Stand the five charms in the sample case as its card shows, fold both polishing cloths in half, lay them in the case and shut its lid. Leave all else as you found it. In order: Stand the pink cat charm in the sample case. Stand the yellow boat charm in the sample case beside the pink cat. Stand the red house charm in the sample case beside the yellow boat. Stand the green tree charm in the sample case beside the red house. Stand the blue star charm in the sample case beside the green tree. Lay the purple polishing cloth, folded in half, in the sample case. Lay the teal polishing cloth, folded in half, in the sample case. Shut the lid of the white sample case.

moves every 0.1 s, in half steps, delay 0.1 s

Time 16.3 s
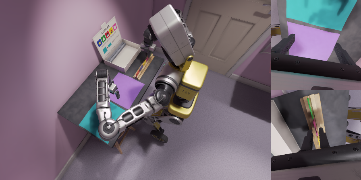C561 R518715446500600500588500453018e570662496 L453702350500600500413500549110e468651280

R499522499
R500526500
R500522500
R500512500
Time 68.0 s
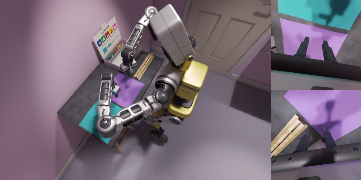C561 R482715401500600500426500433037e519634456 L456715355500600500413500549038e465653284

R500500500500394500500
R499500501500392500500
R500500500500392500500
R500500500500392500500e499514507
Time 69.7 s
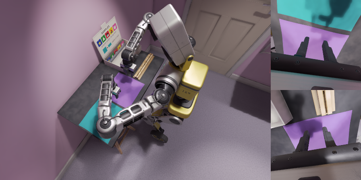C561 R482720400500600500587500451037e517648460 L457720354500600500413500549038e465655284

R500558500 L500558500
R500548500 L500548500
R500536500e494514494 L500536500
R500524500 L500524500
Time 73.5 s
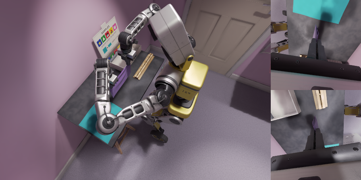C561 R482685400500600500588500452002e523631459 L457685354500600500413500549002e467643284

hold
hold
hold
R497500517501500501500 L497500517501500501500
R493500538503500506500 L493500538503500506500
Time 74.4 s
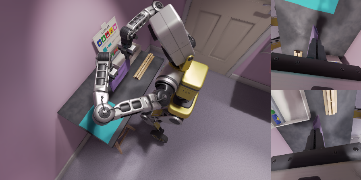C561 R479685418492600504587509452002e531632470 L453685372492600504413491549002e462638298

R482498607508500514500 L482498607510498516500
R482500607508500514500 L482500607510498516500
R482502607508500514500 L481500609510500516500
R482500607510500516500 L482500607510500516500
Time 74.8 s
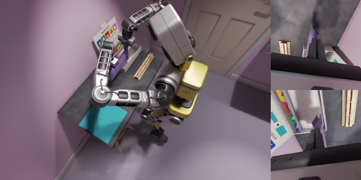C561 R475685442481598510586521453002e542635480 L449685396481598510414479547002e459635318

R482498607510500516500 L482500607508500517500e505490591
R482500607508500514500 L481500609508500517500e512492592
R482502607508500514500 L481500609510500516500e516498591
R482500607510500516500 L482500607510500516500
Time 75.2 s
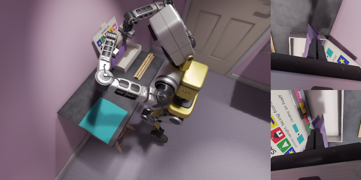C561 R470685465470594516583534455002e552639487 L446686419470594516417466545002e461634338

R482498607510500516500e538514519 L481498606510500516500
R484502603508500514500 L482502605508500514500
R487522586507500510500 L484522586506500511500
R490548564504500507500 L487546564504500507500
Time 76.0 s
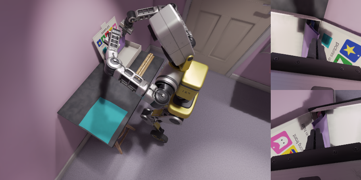C561 R466700491462590521579543457002e558648492 L442700445462590521421457543002e467644362

R533548482494500491500 L531548480494500491500
R540542478494500489500 L541542476494500489500
R544540476494500489500 L543540475494500489500
R545540475493500487500 L544540476494500489500
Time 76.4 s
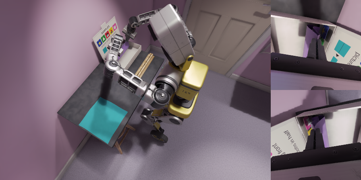C561 R475712486469594517582535456002e562652494 L450712440470594517418465545002e464648360

R544540476493500487500 L544540476494500489500
R543538478493500487500 L543538475493498487500e496510496
R540538478493500487500e510504501 L540538478490500487500e499510501
R538538479492500486500 L535536479492500486500
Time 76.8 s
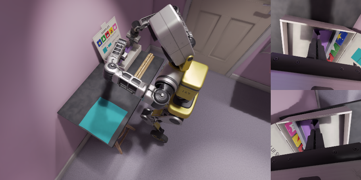C561 R484719482477597513585526454002e564654494 L459719436477596513415474546002e463650359

R533534482492500486500 L534536480492500486500
R531532483492500486500 L531532483492500486500
R523526489493500487500 L521526487493500487500
R513520493493500490512 L513518493496500490512
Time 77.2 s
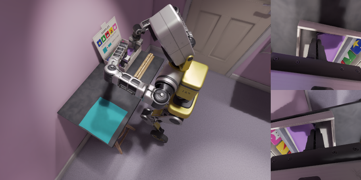C561 R491727478488599506587513453002e565656495 L466727432488599506413487547002e462655359

R504510496497500494500 L504512496497500494500
R501502499
hold
hold
hold
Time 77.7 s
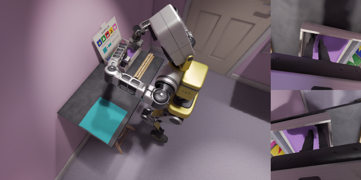C561 R492728477491599505588511453014e564657495 L467729431491599505413489547014e462657359

L501498501
R501496499497500497500 L503496500497500497500
R506492497496500493500 L506492497496500493500
R507484496494500491500 L507484496496500490500
R507474496496500490500 L507474496494500491500
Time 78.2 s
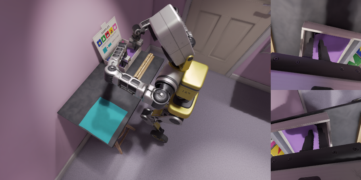C561 R493727477495600502588506452014e564656494 L468727431495600503412494548014e462657359

R501458499497500491500 L503458497496500493500
R499446501497500494515 L499444501497500494515
R494440503497500497500 L494440503e506468503
R494442503499500499524 L494444503499500499516e507466501
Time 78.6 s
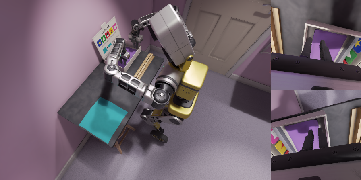C561 R493716477499600500588501453014e563652494 L468716431499600500412499548029e463652359

R494454503 L494454503499500499500
R496470501 L497470503
R499486501 L499486501
R499496501
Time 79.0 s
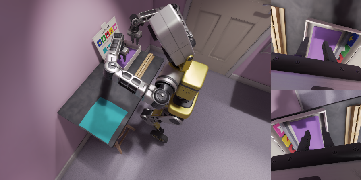C561 R492708477500600500588500452038e562650493 L467709431500600500412500548038e464648359

hold
hold
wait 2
R493500487500502500500 L490500490500502500500
R486500472500506500500 L476500479500506500500
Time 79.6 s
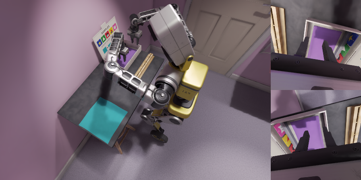C561 R491708477499600500588500452038e561650493 L466709431500600500412500548038e463648359

R475502452500510500500e462486487 L462502462500510500500
R468502436499512499500 L451502450500512500500
R459500422500514500500 L441502440500514500500
R455502415500516500500 L435502435500514500500
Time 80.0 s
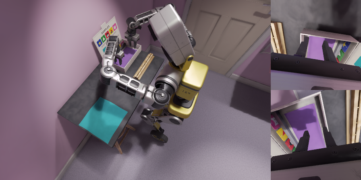C561 R484709463500600500583500444038e551647489 L456709420500600500417500556038e458649348

R455502412500516500500 L434502433500516500500e481500435
R455502412500516500500 L434502433500516500500e485498439
R455502412500516500500 L434502433500516500500
R454504413500516500500 L434502430500516500500
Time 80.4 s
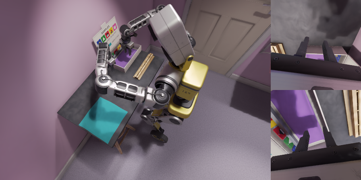C561 R475709444500600500576500435038e536646480 L442709405500600501424500565038e455650334

R454504413499516501500 L434504430499516501500
R457504413499516501500 L434504433499516501500
R457506413500514500500e441498435 L434506433500516500500e497504458
R455510412500514500500e444500429 L434510433500514500500
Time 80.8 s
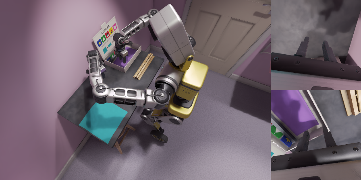C561 R465710425501600500567500426038e522646467 L427710390500600500433500574038e454652323

R454512413499516501500 L434512433500516500500
R457516416499516501500 L435516435499516501500
R461516423500514500500 L441516440499514501500
R466516435501512501500 L451516450500512500500
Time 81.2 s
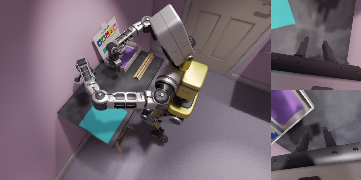C561 R456713406501600500558500419038e512649451 L413713376500600500442500581038e454655316

R475512452500508503500 L463512463500508500500
R483508469499506501500 L476508476499506501500
R492504486 L489504489
hold
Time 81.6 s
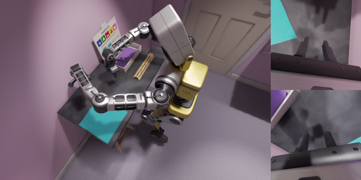C561 R452715399500600500554500416038e508651443 L408715370500600500446500584038e454656314

hold
hold
R500500500 B500500504
B500500514
B500500528
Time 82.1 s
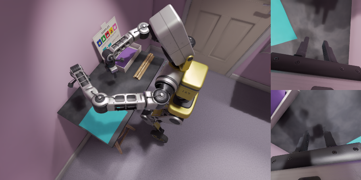C561 R452715398500600500555500416038e508651443 L408716369500600500445500584038e454656314

R500500497 L500500497 B500500543
B500500555
R500500497 L500500497 B500500564
B500500569
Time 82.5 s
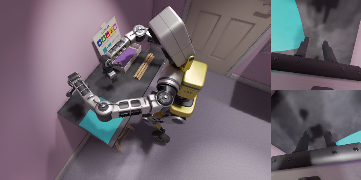C561 R448715381500600500566500425038e496651432 L409715347500600500434500575038e464656296

B500500571
B500500569
L500500500 B500500565
B500500557
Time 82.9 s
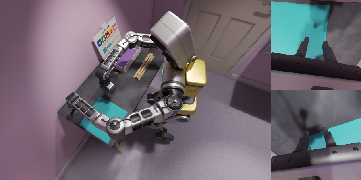C561 R448715356500600500581500441038e484651416 L417715314500600500419500559038e482656276

B500500546
B500500533
L500500503 B500500519
R500500503
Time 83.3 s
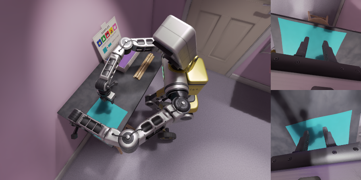C561 R450715342500600500587500451038e479651408 L424715297500600500413500549038e491656269

R499500504 L499500504
hold
hold
hold
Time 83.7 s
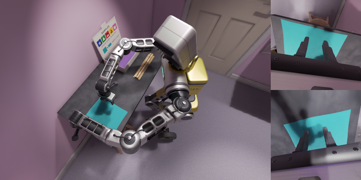C561 R450715342500600500588500452038e479651407 L425715296500600500412500548038e492656268

R501514501 L500514503
R501530504 L500530503
R500550503 L500550503501500499500
R500562500 L500560500
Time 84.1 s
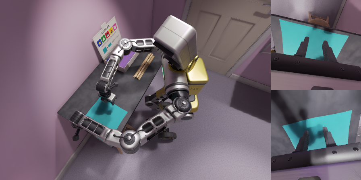C561 R450720342500600500588500452038e478654408 L425720296500600500412500548038e491659269

R500560500 L500558500
R500548500 L500548500
R500534500 L500536500
R500524500 L500524500
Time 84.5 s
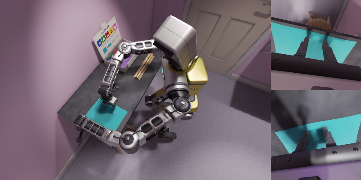C561 R450731342500600500588500452038e478659407 L425731296500600500412500548038e491664269

R500512500 L500512500
R500508500
hold
R500508500501500499491 L500506500500500500491
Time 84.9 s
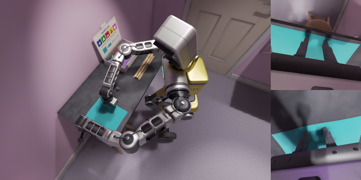C561 R450733342500600500588500452038e478660406 L425733296500600500412500548038e490665269

hold
R500508500500500500491 L500506500500500500491
hold
R500508500500500500491 L500506500501500499491
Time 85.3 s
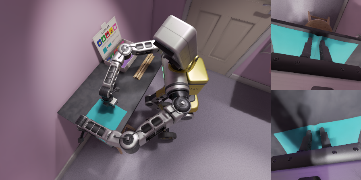C561 R450733342500600500588500452023e478661406 L425733296500600500412500548022e491665269

hold
R500508503500500500493 L499506499500500500494
hold
R499508501500500500497 L501506499500500500497
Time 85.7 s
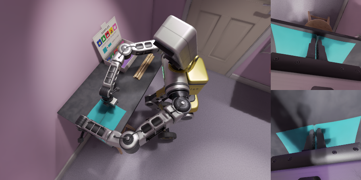C561 R450733342500600500588500452007e478660406 L425733296500600500412500548005e490665269

hold
R499508501501500499497
hold
hold
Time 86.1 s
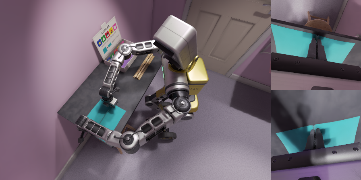C561 R450733342500600500588500452002e478661406 L425733296499600500412499548002e491665269

hold
R499506501 L500504500
R499494501 L500494500
R499480501 L501478499e500484497
R499458501 L500456497e503472497
R501440501 L500440500
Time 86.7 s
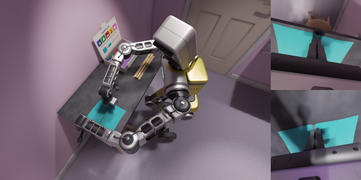C561 R450730342500600500588500452002e478659406 L425730296500600500412500548002e491664269

R500428500 L500428500
R500420500 L500418500
R500414500 L500414500
R501414501 L500414500
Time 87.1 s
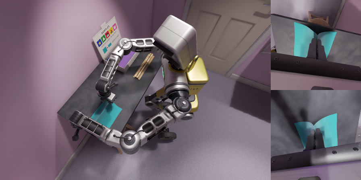C561 R450711342500600500588500452002e479649408 L425711296500600500412500548002e492655268

R501414501 L500414500e503458509
R499416501 L500416500
R500422500 L500422500
R501432499 L500432500
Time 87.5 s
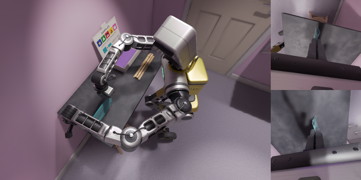C561 R450693342500600500588500452002e481641407 L425693296500600500412500548002e492647270

R500450500 L500450500
R500468500 L500468500
R500486500 L500484500
hold
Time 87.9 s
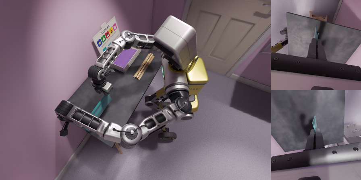C561 R450685342500600500588500452002e483637406 L425685296500600500412500548002e492644272

R500500500
hold
hold
hold
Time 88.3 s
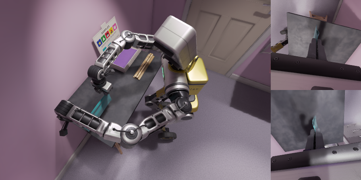C561 R450685342500600500588500452002e483637406 L425685296500600500412500548002e492644272

hold
hold
hold
hold
B500500496
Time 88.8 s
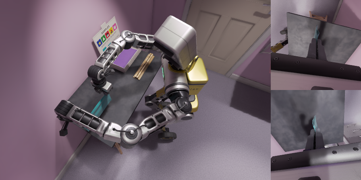C561 R450685342500600500588500452002e483637406 L425685296500600500412500548002e492644272

B500500484
B500500468
R499500504 L497500503 B500500452
L499500504 B500500441
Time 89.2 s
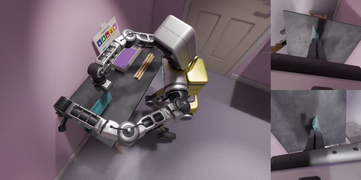C561 R449685350500600500584500446002e487637413 L421685305500600500416500554002e484644279

L499500504 B500500434
B500500432
B500500436
B500500444
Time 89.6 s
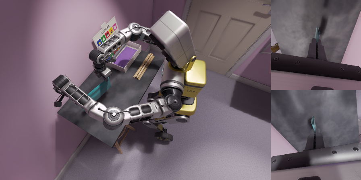C561 R448685373500600500572500431002e498637428 L411685336500600500428500570002e467644298

B500500455
L500500497 B500500470
B500500487
R500500497 L500500494
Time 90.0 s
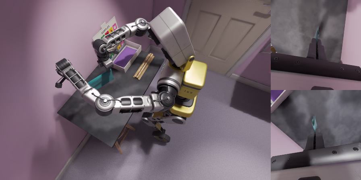C561 R449685387500600500563500423002e503637434 L409685354500600500437500577002e462644307

hold
hold
hold
R500500500
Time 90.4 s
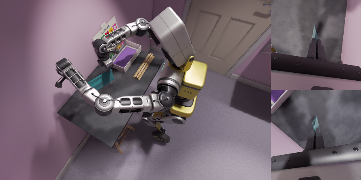C561 R449685387500600500563500423002e504637434 L409685354500600500437500578002e461644306

hold
hold
hold
hold
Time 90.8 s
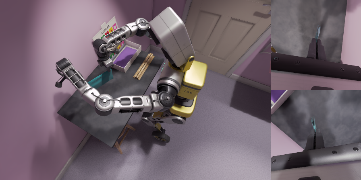C561 R449685387500600500563500422002e504637434 L409685354500600500437500578002e461644306

hold
hold
hold
hold
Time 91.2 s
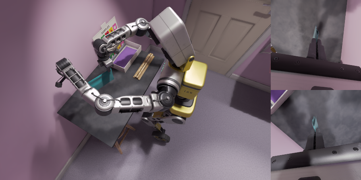C561 R449685387500600500563500422002e504637434 L409685354500600500437500578002e461644306

hold
hold
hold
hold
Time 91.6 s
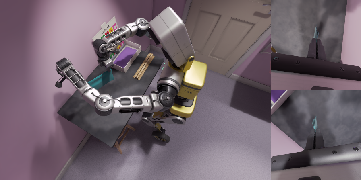C561 R449685387500600500563500422002e504637434 L409685354500600500437500578002e461644306

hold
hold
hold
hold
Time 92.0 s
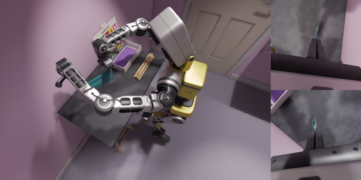C561 R449685387500600500563500422002e504637434 L409685354500600500437500578002e461644306

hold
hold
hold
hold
